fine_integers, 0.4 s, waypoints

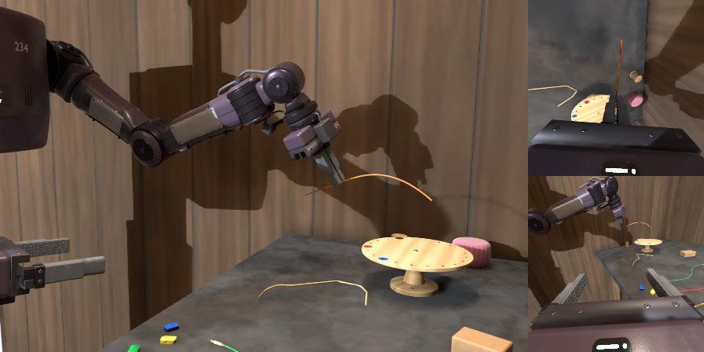R 430 -228 909, 55 83 -8, 83 -55 1, 110. L 737 149 973, 46 19 -87, 42 81 41, 2. Camera 819 -752 1101, -24 96 -14, 97 24 0
43031,-22812,90949,-16950,-9238,-15788,11000,73681,14928,97335,7256,25957,4504,190

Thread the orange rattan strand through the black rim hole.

43027,-22761,90953,-16951,-9255,-15794,11000,79840,13679,98810,3570,22829,1879,384
